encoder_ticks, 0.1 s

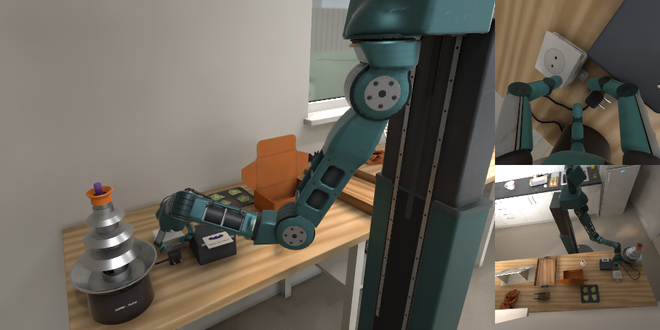R joints 31 20 86 -51 -64 -123, 455 -372 847, 7 -42 -91, -12 90 -42, 50, tips 0 -37 152, 24 14 151, -32 18 152. Torso joints 665. Base. Camera 548 474 1387, -36 -86 -36, -92 39 -3
2405,2270,3031,1465,1318,644,50,0,-37,152,24,14,151,-32,18,152,665,0,0,2048

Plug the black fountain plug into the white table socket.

2420,2250,3061,1480,1326,616,61,0,-37,153,39,22,153,-32,18,152,665,0,0,2048
